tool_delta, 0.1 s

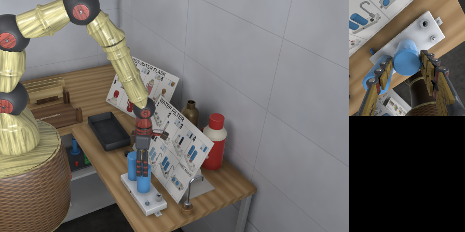R -69 1002 1154, 0 100 0, -7 0 -100, 56. Camera 1156, 3 55 84, 100 -5 0

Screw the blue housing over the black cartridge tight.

R500500500500500511488
